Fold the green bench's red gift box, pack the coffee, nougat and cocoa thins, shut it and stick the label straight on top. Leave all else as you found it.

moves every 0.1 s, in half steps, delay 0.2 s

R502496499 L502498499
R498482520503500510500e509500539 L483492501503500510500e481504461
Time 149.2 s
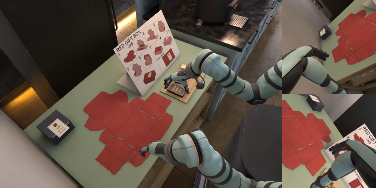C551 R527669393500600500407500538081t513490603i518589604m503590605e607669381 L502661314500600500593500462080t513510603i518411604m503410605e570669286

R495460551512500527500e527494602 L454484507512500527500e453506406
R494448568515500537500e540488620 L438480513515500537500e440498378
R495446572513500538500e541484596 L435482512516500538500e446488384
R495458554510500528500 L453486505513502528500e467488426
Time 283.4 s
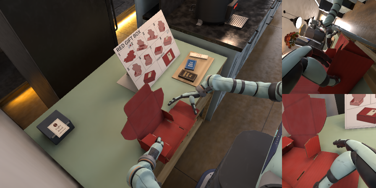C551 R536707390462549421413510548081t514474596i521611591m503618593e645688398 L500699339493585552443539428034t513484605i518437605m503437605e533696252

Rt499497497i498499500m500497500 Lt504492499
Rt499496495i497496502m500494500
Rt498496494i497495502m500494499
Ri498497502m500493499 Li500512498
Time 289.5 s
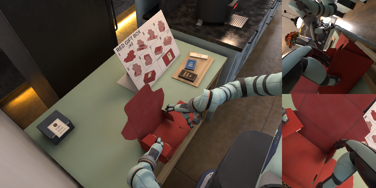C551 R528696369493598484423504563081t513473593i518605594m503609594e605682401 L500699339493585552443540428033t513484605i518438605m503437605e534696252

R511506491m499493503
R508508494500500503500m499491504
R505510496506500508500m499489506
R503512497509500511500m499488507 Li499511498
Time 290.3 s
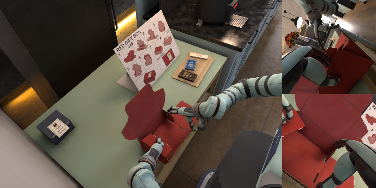C551 R530699367483598492423492563081t513473593i518605594m504611592e609684401 L500699338493585552443540428033t513484604i518438605m503437605e534696252

Rt500504503i500497502m500496501
Ri500497502 Lt503496500
hold
L499504496503500495500
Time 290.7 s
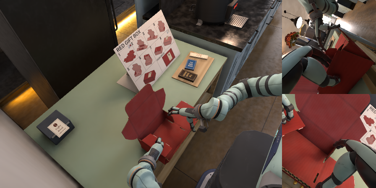C551 R530699367481598493423490563081t513473593i518603595m504609593e610684402 L500699338493585552443540428034t513484604i518438605m503437605e534696252

Rt500503502 L498502494510502490500i500510498
L499500493513502487500
L499498493513502484500
Rt500504502i500499500 L499498493513502484500
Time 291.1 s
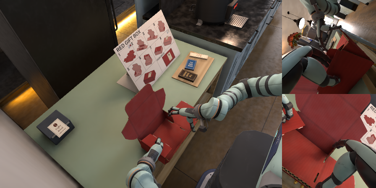C551 R530699367482598492423491563081t513474594i518602596m505609592e610684401 L500699338497583555444544430033t513484605i518439605m503437605e534697251

Rm499495503 L499496493514502486500i500506498
L501496494510502490500i500505499
hold
Li500502500
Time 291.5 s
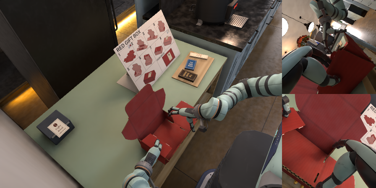C551 R530699367482598492423491563081t513475594i518601596m505609592e610684401 L500698337506577563448557436031t513484605i518442605m503437605e535697251

Li500501500
Lt502497499i500501500
R505504496 Li499500500
R506504492 Lt501497499i500499500
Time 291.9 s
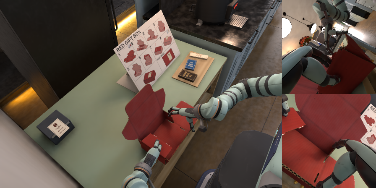C551 R530699367482598492423491563081t513476595i518600596m505609592e610684401 L500698337508576564449559437031t514484605i518442605m503437605e535697250

R510506490 Li500499500
R512506490 Lt501498500i500499500
R512506490t500501501 Li500499500
R509506492t500496498i500505498m499497502 Lt500499500i500499500
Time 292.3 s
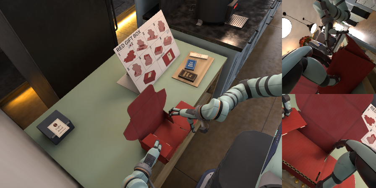C551 R531700366482598492423491563081t513477596i518600596m505609593e611685400 L500698336508576564449559437031t514483604i518440605m503437605e535697250

R509506495m499497502
R509506495 Li500499500
R507506496m498497503
Rm498496503 Lt499499500
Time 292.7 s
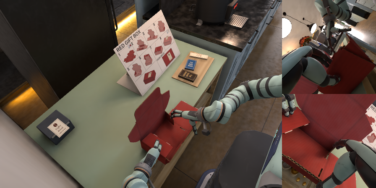C551 R533701364482598492423491563081t513475595i518604595m504608593e612686399 L500698336508576564449559437032t514483604i518438605m503437605e535697250

R502502499 Lt499500500
Rm498496503 Li500500501
hold
hold
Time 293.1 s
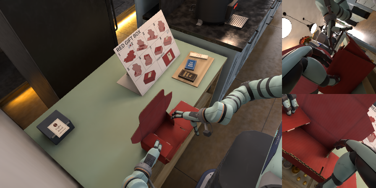C551 R534701364482598492423490563081t513474594i518605594m504607595e613686399 L500698336508576564449559437032t513483604i518438605m503437605e535697250

R501502502 Lt499501500
hold
Rt490505503 Lt500501500i500500499
Rt491512507
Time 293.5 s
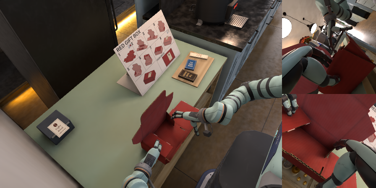C551 R534701364482598492423490563081t513473594i518605594m504605596e613686399 L500698336508576564449559437033t513483604i518437606m503437605e535697250

Rt492519509
Rt492517506
Rt496519504
Rt497515502
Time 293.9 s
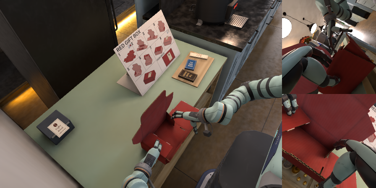C551 R534701364482598492423490563081t504483600i518605594m504605596e613686399 L500698336508576564449559437034t513484604i518437605m503437605e535697250

Rt500512501
Rt499508499m500499500
Rt497500498
Rt495495498 Li501501500
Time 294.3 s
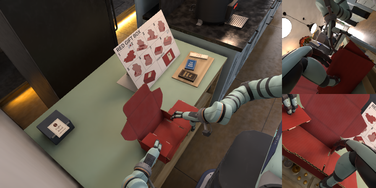C551 R534702364482598492423492563081t500504604i518605594m502603597e613686399 L500698337508576564450559437034t513484604i518437605m503437605e535697250

Rt499498500
Rt502501501 Li501502500
Rt504502502
Rt503502501
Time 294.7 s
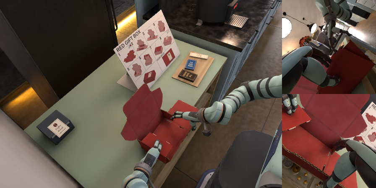C551 R534702364483598492423492563081t496502602i518605594m502602597e613686399 L500698337508576564450559437034t513484604i518437605m503437605e535697250

hold
R503496500 Li500502501
Li499502501
hold
Rt500501501
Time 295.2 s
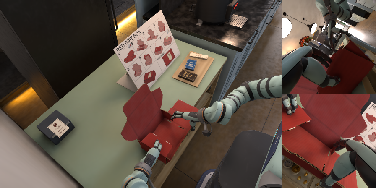C551 R534701364483598492423492563081t500505604i518605594m502602597e613686399 L500698337508576564450559437034t513484604i518437605m503437605e535697250

hold
Rt505490499i500496503m501499501 Li500502499
R502496499t512467489i500500499m501503498
R503494497t511467487i500500499
R506494498t506478490
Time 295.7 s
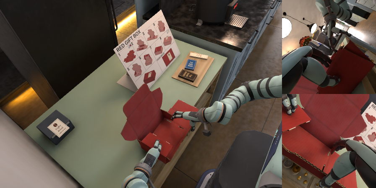C551 R534701364483598492423492563081t502501604i518604595m503602597e613686399 L500698337508576564450559437034t513484604i517437606m503437605e535697250

R506494498t503493495
R503494497e495496504
R503492497
R503480500496498495500 Li501502499
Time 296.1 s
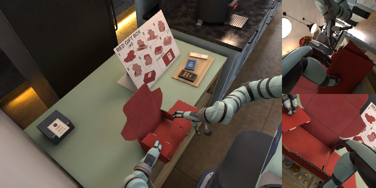C551 R535701364483598492423492563081t511473593i518605594m503605595e613687399 L500698337508576564450559437034t513484604i517437605m503437605e535697250

R501468504493498488500
R498462504490498485500
R497462505490496488500e473498489
R487474513494498492500 Li500503500
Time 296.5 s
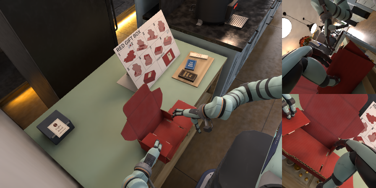C551 R535696364488599488422499563081t512473593i518605594m503605595e611687397 L500698337508576564450559437034t513484604i518437605m503437605e535697250

R477488519
R473494520
R473494520
R482494512
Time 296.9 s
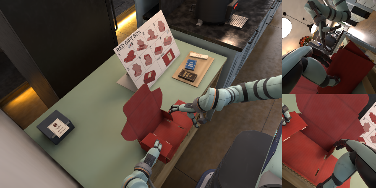C551 R531692367494598483421505561081t512473593i518605594m503605595e606686397 L500698337508576564450559437034t513484604i518437605m503437605e535697250

R495496504
Li499503500
hold
Rt500498498i500503498m500503498
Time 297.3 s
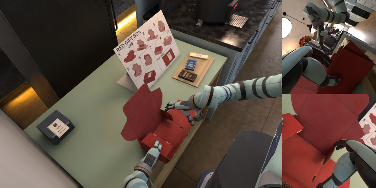C551 R528691369494598483421505561081t512473593i518605594m503605595e603684398 L500698337508576564450559437034t513484604i518437605m503437605e535697250

R500504500501500502500t500496496i500505496m500505496 Li500502500
R498510501503500503500
R500512500503500503500
R501512502504500505500
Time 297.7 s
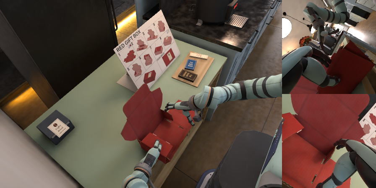C551 R528692369493598484421505562081t512471591i518607592m503608593e604684398 L500698337508576564450559437034t513484604i517438605m503437605e535697250

R500512503
R500512500503498503500
R502510499
R502506499
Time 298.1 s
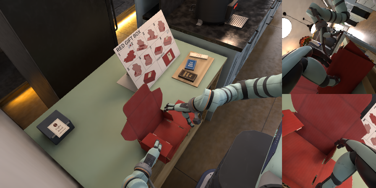C551 R527696370490599486421501561081t512469589i518610590m503610591e606684399 L500698337508576564450559437034t513484604i517437605m503437605e535697250

R503504500
R504504499 Li501503500
R509502495
R512502493
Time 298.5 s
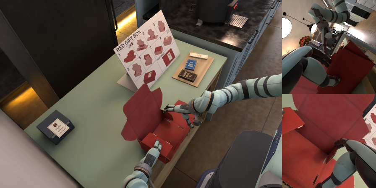C551 R527698370490599487421500561081t512469589i518610590m503611591e607684400 L500698337508576564450559437034t513484604i517437605m503437605e535697250

R511502491 Li500502500
R511502491
R512502493m500495503
R512502493m500494503
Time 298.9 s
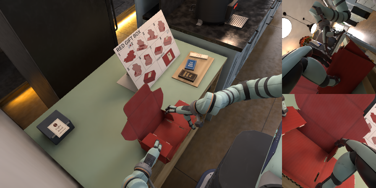C551 R529698368489599487421499561081t512469589i518610590m504614589e609685399 L500698337508576564450559437034t513484604i518438606m503437605e535697250

R512502493m500493504 Li500502499
R509504492m499493504
R508504494m499494504 Li499501499
R509506495m499494504
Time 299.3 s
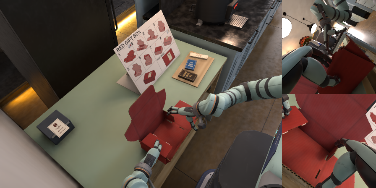C551 R531699367489599487421499561081t512469589i518610590m504612589e610686398 L500698336508576564450559437033t513484604i518439605m503437605e535697250

R507504496m499494504
hold
Li500500501
R500502500
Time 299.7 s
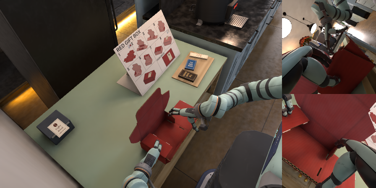C551 R532699366489599488421499561081t512469589i518610590m504610591e611687398 L500698336508576564449559437034t513484604i517439605m503437605e535697250

Lt500499500
Rm499497502 Li501500500
Rt496502503
Rt492509508
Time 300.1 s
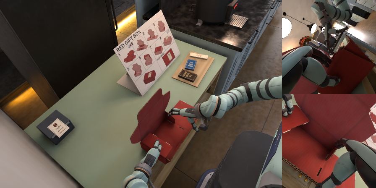C551 R532699366489599488421498561081t512469589i518610590m504609591e611687398 L500698336508576564449559437034t513484604i517438606m503437605e535697250

Rt493517511 Lt500499501
Rt493517509m499498502
Rt496516506
Rt498513504 Lt500499500i500499500
Rt497511502
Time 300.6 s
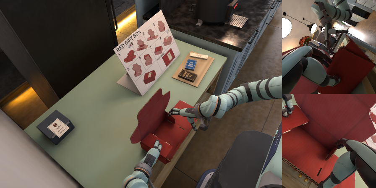C551 R532699366489599488421498561081t505480598i518610590m504609591e611687398 L500698336508576564449559437034t513484605i518438605m503437605e535697250

Rt496506501
Rt496501500
Rt500499500 Lt500500499
Rt503500501m499498502 Li500501499
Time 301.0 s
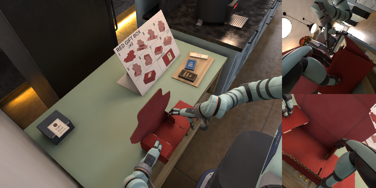C551 R532699366489599488421499561081t501494602i518610590m503609591e611687398 L500698336508576564449559437034t513484605i518437605m503437605e535697250

Rt502505501m499497502
Li499501500
hold
hold
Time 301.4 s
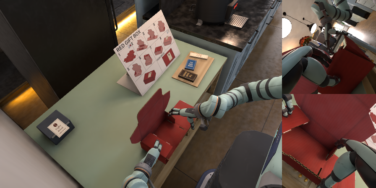C551 R532699366489599488421499561081t502494603i518610590m503609591e611687398 L500698336508576564449559437034t513484604i518437605m503437605e535697250

Rt500503500m499498502 Li500501500
Rt501499500
Rt501498499
Rm499497502
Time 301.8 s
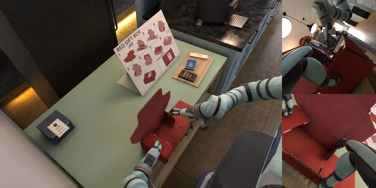C551 R532699366489599488421499561081t502498603i518610590m503609591e611687398 L500698336508576564449559437034t513484604i517437605m503437605e535697250

hold
hold
Li501501500
hold
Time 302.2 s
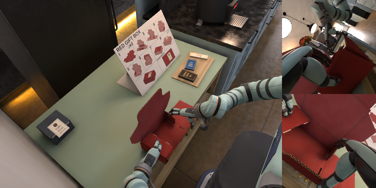C551 R532699366489599488421498561081t503495602i518610590m503609591e611687398 L500698336508576564449559437034t513484604i517437605m503437605e535697250

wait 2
Lt500499500
Rt501500500 Lt500499501
Rt502500500
hold
Li499501500
hold
R501502502495500497500
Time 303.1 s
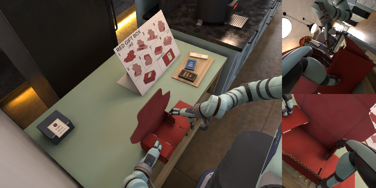C551 R532699366489599488421498561081t505495602i518610590m503609591e611687398 L500698336508576564450559437034t513484605i518438605m503437605e535697250

Lt501499499
R500502500496500495500
R500502500
hold
hold
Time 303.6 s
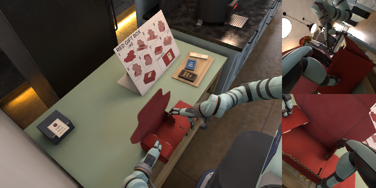C551 R532699366489599487421500561081t505495602i518610590m503609591e611687398 L500698336508576564449559437034t513484605i517438605m503437605e535697250

Rt501500500 L500506503494492515500i501500500m500505500
Rt502500500 L497514505489484527500t499500500e530510511
Rt503499500 L495514507487486531500t500501500m500505500e530510514
L496512508487490531500t499500500m500499500
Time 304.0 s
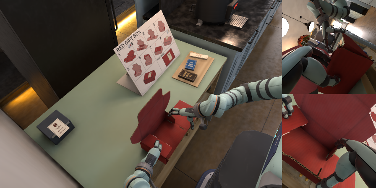C551 R532699366490599487421500561081t505495602i518610590m503609591e611687397 L499700337500578562448553433032t513484604i518437605m503440605e536697250

L494514505489492530500t500493499i499505499m500502499
R500502500 L491514505489492530500e512504498
L491512505490494532500t501493499e505500491
L493512504491494530500t501495499i500505499m500503499e509502495
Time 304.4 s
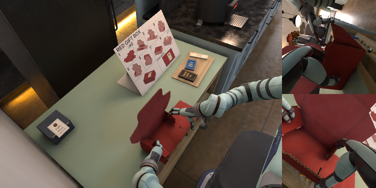C551 R532699366490599486421500561081t508494602i518610590m503609591e611687397 L497703338477581554443534425029t513481604i518438605m503440605e542699253

L494512505491496530500t500495499i500505499m500504499
Rm500498502 L494512505490496532500t500494499i500506500m500504500e509502498
L494510505490498532500t500495499i500505500m500504500e501498489
L494510505491500530500t501494499i500506499m500504500e503500495
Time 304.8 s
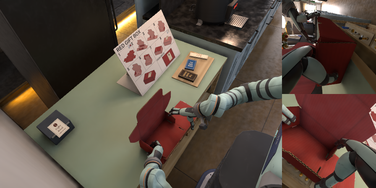C551 R532699366490599486421500561081t508494602i518610590m503609592e611687397 L495706339456576548440515421019t513474603i517442604m503443604e544700252

L495506504494500518500t501493498i500508498m500505499
L497500500t501491498i500508498
L497498500t501490497i500508498m500505499
Lt501489497i500508498
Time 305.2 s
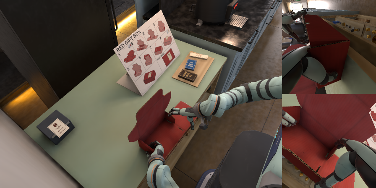C551 R532699366490599486421500561081t508494602i518610590m503609592e611687397 L493707340443570544439500420014t513472603i517445604m503446604e545700251

L500496500t501488497i500509498m500506499
Lt502487495i500510497
Lt502485495i499511497m501507498
R502502499 Lt502484494i499512496m501508497
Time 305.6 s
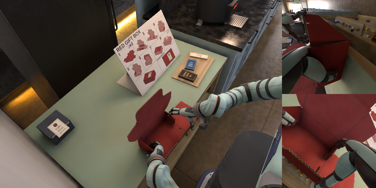C551 R532699366490599486421500561081t508494602i518610590m504609592e611687397 L493707340443570543439500420011t513471603i518447604m503447605e544700251

Lt502483493i499512496
Lt502481493i500513496m500508497
Lt502480492m500508497
Lt503479491i500514495m500509496
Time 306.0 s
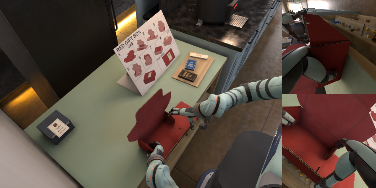C551 R532699366490599486421500561081t508494602i518610590m504609592e611687397 L493707340443570543439500420009t513471603i517448604m504448605e544700251

L503496500t503478490i499515494m500510496
Lt503477489
L503496500t503476489i498516494m501510496
hold
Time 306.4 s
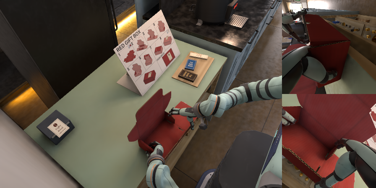C551 R532699366490599486421500561081t508494602i518610590m504609592e611687397 L493707340443570543439500420008t513470603i518449605m503449605e544700251

Lt504475488
hold
L503496500
L503492500
L501490502
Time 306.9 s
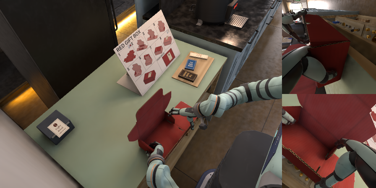C551 R532699366490599486421500561081t508494602i518610590m504609592e611687397 L493707340443570543439500420007t513470603i516450605m504450605e544700251

L500490500
hold
hold
Li501515493m500511495
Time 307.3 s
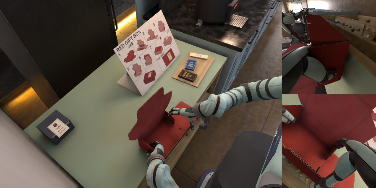C551 R532699366490599486421500561081t508494602i518610590m504609592e611687397 L493705340443570543439500420007t513470603i516450605m504449605e544699251

L502500499
L502504499
L503506500
L503504500
hold
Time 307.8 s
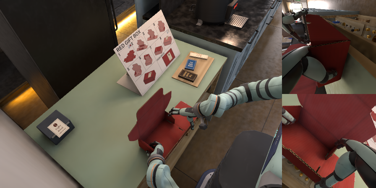C551 R532699366490599486421500561081t508494602i518610590m504609592e611687397 L493706340443570543440500420007t513470603i519450605m504450605e544699251

hold
hold
L500504500t503478490i498513494m499509495
L500510500t503480492i498512496m499509496
L501514502t503481492i499511496m500508496
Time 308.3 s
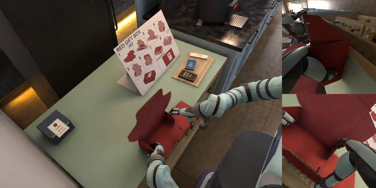C551 R532699366490599486421500561081t508494602i518610590m504609592e611687397 L493707340443570543439500420007t514470603i519450604m504450605e544700251

L500518500t504482493i500510496
L498522501t503482493i500511496m501507498
L498526501498500501500i499510496
Lt504482493
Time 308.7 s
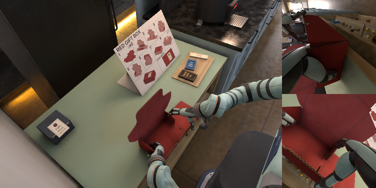C551 R532699366490599486421501561081t508494602i518610590m504610591e611687397 L493708340443570544440501420007t511470603i518451604m503451604e545699250

L496524501
hold
hold
L496510501t506479492i500511496m501507497e514502501
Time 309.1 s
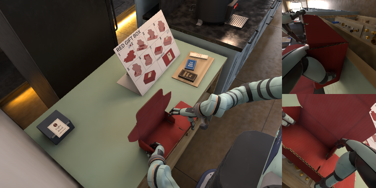C551 R533699366490599486421501561081t508494602i518610590m504610591e611687398 L494708340443571542440500420007t509471603i517452604m503451605e545700251

L496498501t507475489i500514494m501508496
L496486501
L498478501m500509495
L500482500t504476489i499515493
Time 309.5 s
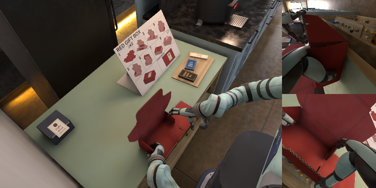C551 R532699366490599486421501561081t508494602i518610590m504610591e611687398 L494708339443571542440500420007t510471603i517451604m504451605e545700251

hold
L502496499
L502500499
L502504499
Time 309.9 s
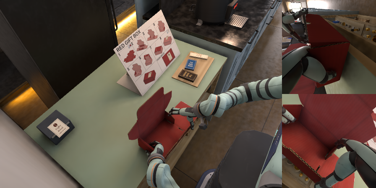C551 R532699366490599486421500561081t508494602i518610590m504609592e611687397 L493706340443570542440499420006t511470603i518451604m504451605e544699251

L502504499
L503502500
hold
hold
